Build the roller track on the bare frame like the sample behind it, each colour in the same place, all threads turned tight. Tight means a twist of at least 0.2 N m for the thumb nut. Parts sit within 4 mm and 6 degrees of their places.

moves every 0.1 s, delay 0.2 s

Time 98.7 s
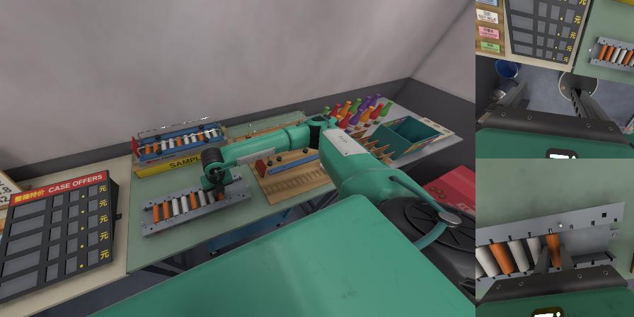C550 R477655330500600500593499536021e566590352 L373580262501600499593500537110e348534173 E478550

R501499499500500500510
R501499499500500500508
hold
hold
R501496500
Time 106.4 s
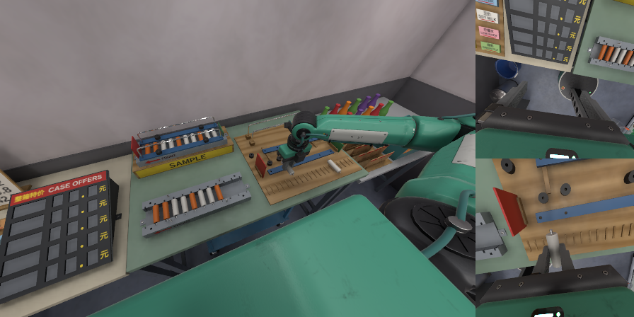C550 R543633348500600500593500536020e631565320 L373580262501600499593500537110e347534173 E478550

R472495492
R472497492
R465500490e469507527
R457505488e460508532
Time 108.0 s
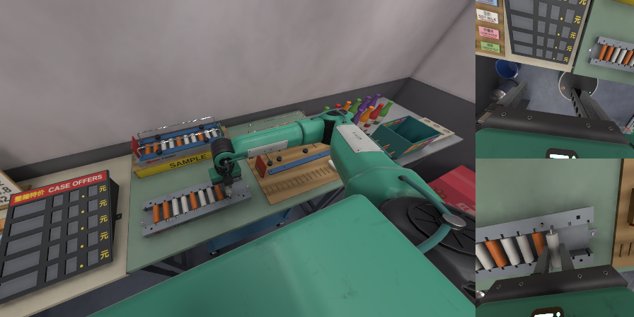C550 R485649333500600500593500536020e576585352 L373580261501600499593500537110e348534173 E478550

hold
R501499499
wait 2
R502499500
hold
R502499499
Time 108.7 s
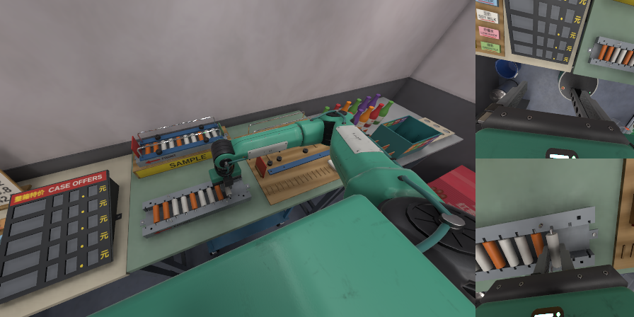C550 R485649334500600500593500536020e576585352 L373580262501600499593500537110e348534173 E478550

hold
hold
R501503500501499500500
R501506501
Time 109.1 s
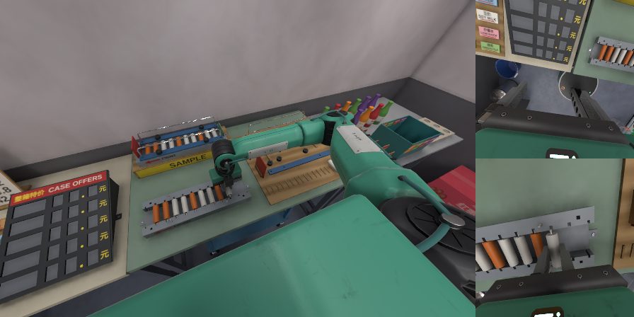C550 R485649334500600500593500536020e576585352 L373580262501600499593500537110e348534173 E478550

R501509500500499499500
R501509500
R501509500
R501507500
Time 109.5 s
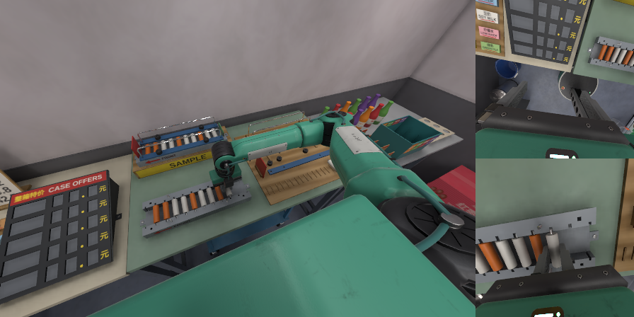C550 R485652334501600500593499537020e575586351 L373580262501600499593500537110e348534173 E478550

hold
hold
hold
R501499499501500500510
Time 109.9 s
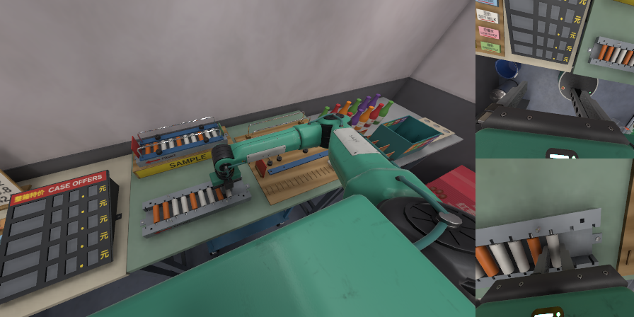C550 R485655334501600500593499537020e575587351 L373580262501600499593500537110e348534173 E478550

R501499499501500500508
hold
hold
R502496500
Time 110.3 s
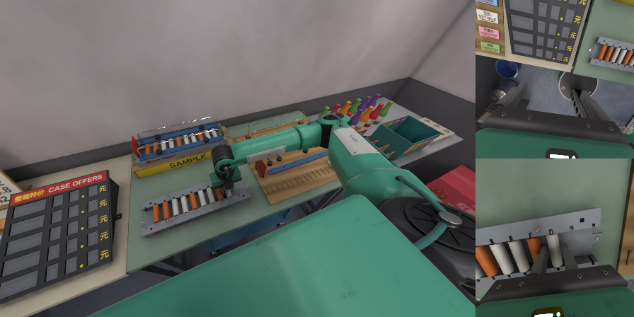C550 R485655334501600501593499537028e575587351 L373580262501600499593500537110e348534173 E478550

R502490500
R505483500500500501500
R512477502499501501503
R526477506499501501506
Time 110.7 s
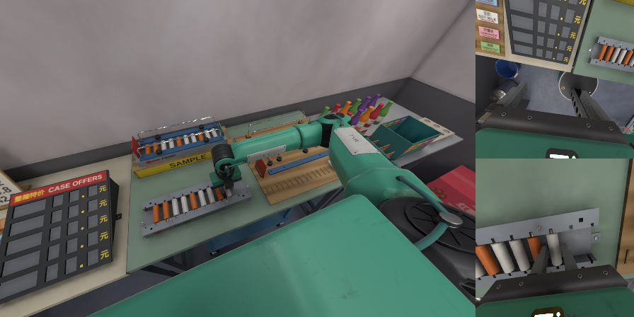C550 R485652334501600501593499537028e576586351 L373580262501600499593500537110e348534173 E478550

R541483510
R551490512e551483484
R554493513e553481480
R554494513
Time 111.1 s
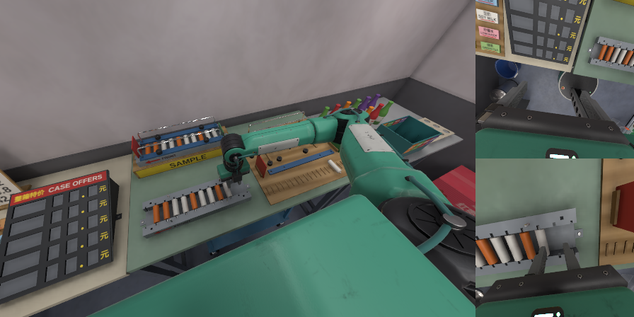C550 R498644337499600500593500536034e593579347 L373580262501600499593499537110e348534173 E478550

R554495513
R554495513
R554496514
R553497513
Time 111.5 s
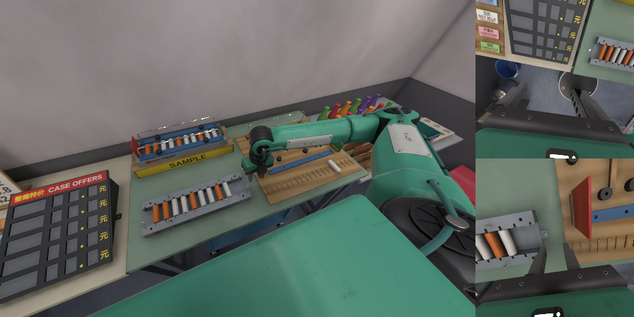C550 R520642343499600500593501537034e615573335 L373580262501600499593499537110e348534173 E478550

R552498513
R546499511
R536500508
R530500507
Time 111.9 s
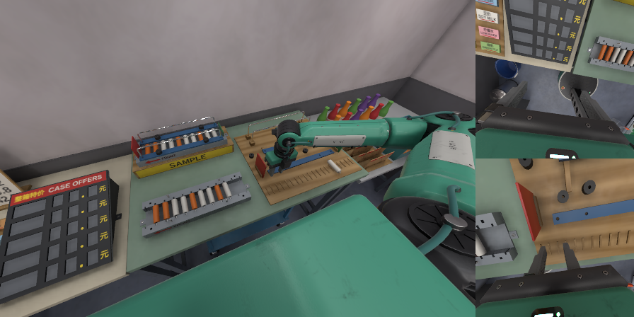C550 R542641349499600500593500537034e631567320 L373580262501600499593500537110e347534173 E478550

R530500508
R536500509
R545501511
R552502513
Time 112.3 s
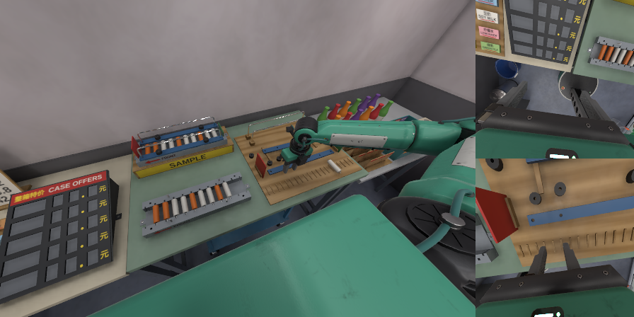C550 R556641352500600500593500537034e638564310 L373580262501600499593500537110e347534173 E478550

R554503513
R554504513
R554505513
R553507513
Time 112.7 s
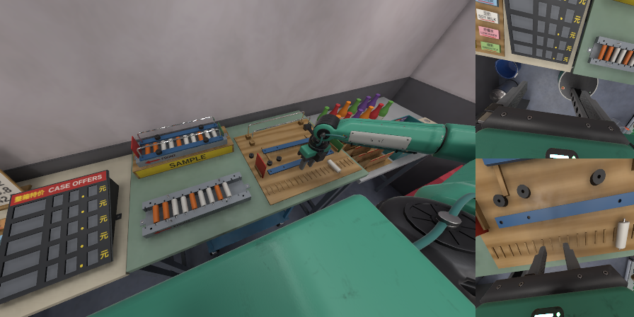C550 R577642358499600500593500537034e644559298 L373580262501600499593500537110e347534173 E478550

R553507513
R551507512e505498487
R547507511
R538506509
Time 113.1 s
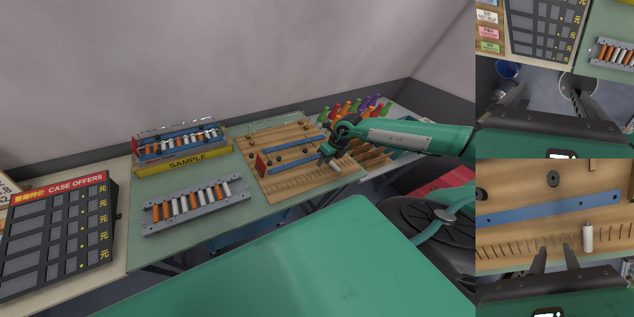C550 R599646364500600500593500537034e647556290 L373580262501600499593500537110e347534173 E478550

R526504506
R514502503
hold
hold
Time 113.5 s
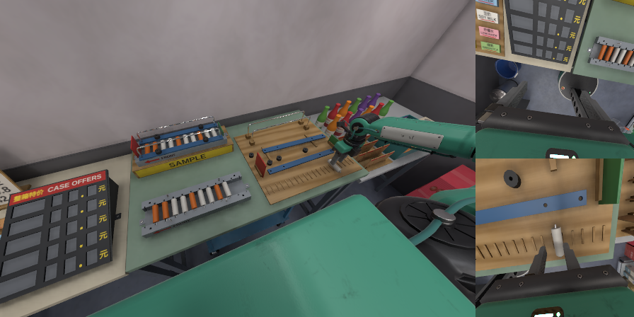C550 R613647367499600500593500537034e647555289 L373579262501600499593500537110e347533173 E478550

hold
hold
hold
R499499499
